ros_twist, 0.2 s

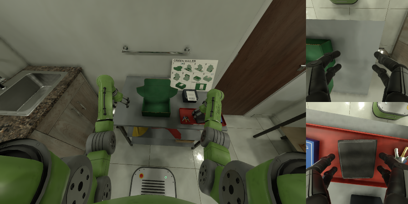R 557 -374 830, 0 0 -100, -17 99 0, 105, tips 18 -60 147, 18 60 147, -18 60 147, -18 -60 147. L 551 262 956, 14 -7 -99, 1 100 -7, 80, tips 19 48 147, 18 -48 147, -18 -48 146, -18 48 147. Base. Camera 109 3 1573, 61 3 -79, 5 -100 0

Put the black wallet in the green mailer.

right_twist: {linear: {x: -0.001, y: 0.001, z: -0.035}, angular: {x: 0.00, y: 0.00, z: 0.00}}
right_gripper: {position: 0.104}
right_thumb: {thumb_x: 0.000, thumb_y: 0.000, thumb_z: 0.000}
right_index: {index_x: 0.000, index_y: 0.000, index_z: 0.000}
right_middle: {middle_x: 0.000, middle_y: 0.000, middle_z: 0.000}
right_ring: {ring_x: 0.000, ring_y: 0.000, ring_z: 0.000}
left_twist: {linear: {x: 0.000, y: 0.000, z: 0.000}, angular: {x: 0.00, y: 0.00, z: 0.00}}
left_gripper: {position: 0.079}
left_thumb: {thumb_x: 0.000, thumb_y: 0.000, thumb_z: 0.000}
left_index: {index_x: 0.000, index_y: 0.000, index_z: 0.000}
left_middle: {middle_x: 0.000, middle_y: 0.000, middle_z: 0.000}
left_ring: {ring_x: 0.000, ring_y: 0.000, ring_z: 0.000}
cmd_vel: {linear: {x: 0.000, y: 0.000}, angular: {z: 0.00}}
